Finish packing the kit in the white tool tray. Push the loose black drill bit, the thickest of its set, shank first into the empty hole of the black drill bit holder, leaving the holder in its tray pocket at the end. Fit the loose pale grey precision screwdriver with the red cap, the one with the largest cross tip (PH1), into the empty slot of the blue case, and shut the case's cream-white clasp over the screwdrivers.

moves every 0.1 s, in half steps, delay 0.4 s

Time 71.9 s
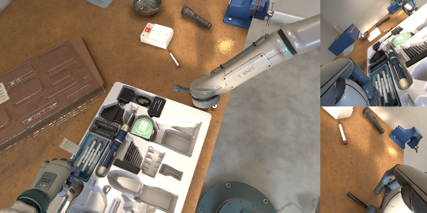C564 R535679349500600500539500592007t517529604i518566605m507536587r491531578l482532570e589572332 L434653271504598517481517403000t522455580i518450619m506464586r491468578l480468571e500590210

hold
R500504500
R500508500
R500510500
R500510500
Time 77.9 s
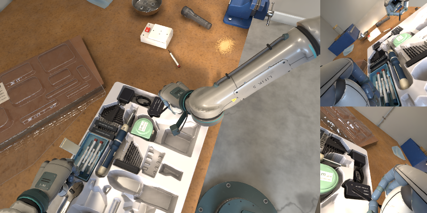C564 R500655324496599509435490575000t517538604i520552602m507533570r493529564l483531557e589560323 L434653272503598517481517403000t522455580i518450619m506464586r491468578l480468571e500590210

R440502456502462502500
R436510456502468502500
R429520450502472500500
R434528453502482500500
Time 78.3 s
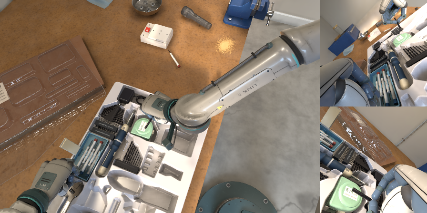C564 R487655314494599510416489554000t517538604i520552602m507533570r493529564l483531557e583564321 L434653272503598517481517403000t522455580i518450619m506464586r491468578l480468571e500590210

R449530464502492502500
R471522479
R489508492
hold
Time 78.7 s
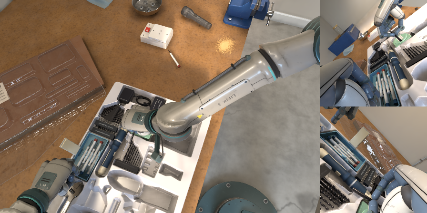C564 R472658304492599510406489533000t517538604i520552602m507533570r493529564l483531557e574571317 L434653272503598517481517403000t522455580i518450619m506464586r491468578l480468571e500590210

hold
R502500500
R505502497507506495500
R505504495516510490500
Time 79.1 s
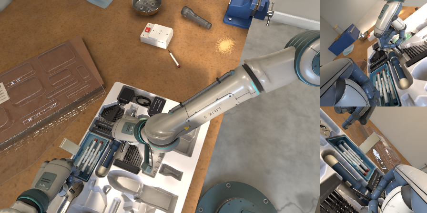C564 R467662300491599511406488531000t517538604i520552602m507533570r493529564l483531557e568576312 L434653272503598517481517403000t522455580i518450619m506464586r491468578l480468571e500590210

R504508490518510489500
R502510490518510489500t501506495i500498499r499500499
R501512494513506492500
R499512496509502497500
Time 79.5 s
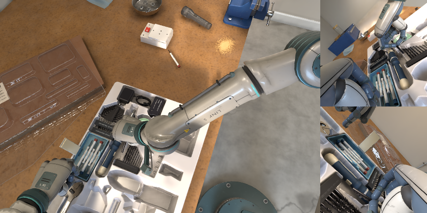C564 R468662299493599514406489533000t517538604i520552602m507533570r493529564l483531557e567576311 L434653272504598517481517403000t522455580i518450619m506464586r491468578l480468571e500590210

R498512498504500499500
R498510498
R498508498i501496498
R500508498
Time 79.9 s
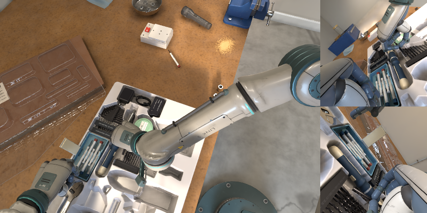C564 R468665298501597526408491537000t517539604i520553603m507533570r492529564l483531557e563576303 L433653271504598517481517403000t522455580i518450619m506464586r491468578l480468571e500590210

Rt500503499i501495496
hold
Ri501496497
hold
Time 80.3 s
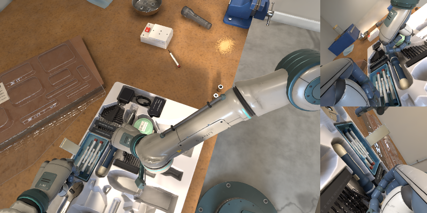C564 R468667298501596527408491537000t518541601i520552603m507533570r492529564l483531557e562578301 L434653271503598517481517403000t522455580i518450619m506464586r491468578l480468571e500590210

hold
R500498500t501500500i500500499m500500504r500500502l500500502
R500496500t500496502i499506501m500501511r500499506l500500508
R498494502493496495500t500493503i498510502m500502510r499501509l500501512
R498496502483490489500t500493503m499501508l500501510
R497498504480490487500t500496501m499501503r500501504
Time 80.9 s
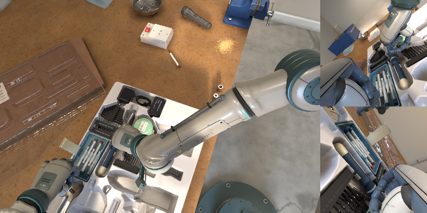C564 R468667298501596527408491537000t517541602i520552602m507533570r492529564l483531557e562578301 L434653271504598517481517403000t522455580i518450619m506464586r491468578l480468571e500590210

R497498504481490489500t500498499m500501503r500501503l500501503
R500500502489494492500m500501503
R500500500496498497500m500501503r500501502l500501502
Rm500501503r500501501l500501502
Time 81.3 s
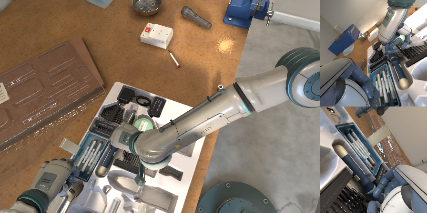C564 R468666298504598521406497534000t518535605i519561604m507534581r491529574l482531566e563579304 L434653271503598517481517403000t522455580i518450619m506464586r491468578l480468571e500590210

hold
hold
R500506500
R500510500
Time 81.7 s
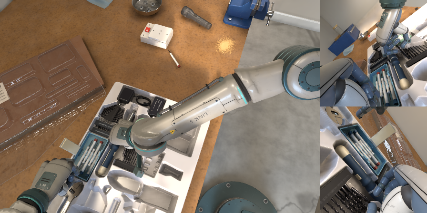C564 R468666298509599513405505530000t518533604i518562604m507535584r492530577l482532569e563581308 L434653272504598517481517403000t522455580i518450619m506464586r491468578l480468571e500590210

R500508498
hold
R500500500
hold
hold
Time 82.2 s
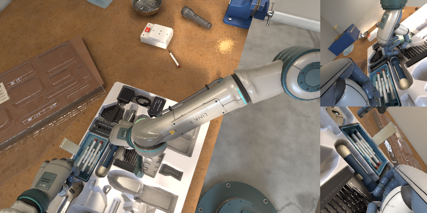C564 R468667298509599513405505530001t518533604i518562604m507536586r492531578l482532570e563582308 L434653272503598517481517403000t522455580i518450619m506464586r491468578l480468571e500590210

R500502500
hold
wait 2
R498504500
R498506498
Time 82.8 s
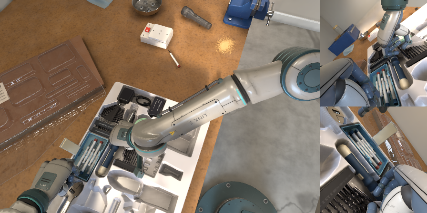C564 R468668298509599513405505530001t518533604i518562604m507536586r492531578l482532570e563582308 L434653272504598517481517403000t522455580i518450619m506464586r491468578l480468571e500590210

hold
hold
hold
Rt500505501i500496500
hold
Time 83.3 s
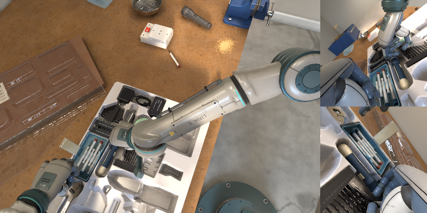C564 R467668297509599513405505530001t517533604i518562604m507536586r492531578l482532570e563583308 L434653272503598517481517403000t522455580i518450619m506464586r491468578l480468571e500590210

Rt500504500i501496499
Rt500502500i501495499
R500502502t500499499i500498499
Rt501501498i501496498m500499497r500499496l501499497
Rt501503497i501496497m500498496l502499496
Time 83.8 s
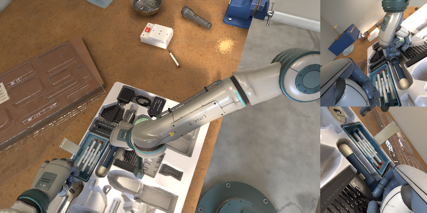C564 R468669297509599513405505530000t517537605i519559604m507536586r492531578l482532570e563583308 L434653271503598517481517403000t522455580i518450619m506464586r491468578l480468571e500590210

Rt500505498i501495498m500498496r500499496
Ri501495498m500498496r500499496l502500496
R500502500m500498496r500499496l501499496
Rm500499496r500499496l501499496
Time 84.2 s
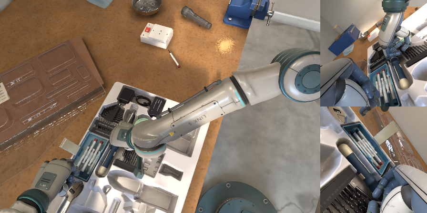C564 R467669297509599513405505530000t518537603i519557604m507535585r492531576l482532569e563583308 L434653271504598517481517403000t522455580i518450619m506464586r491468578l480468571e500590210

Rm500499496r500499496l501499496
Rm500499496r500499496l501500496
Rm500499496r500499496
Rm500499496r500499496l500500498
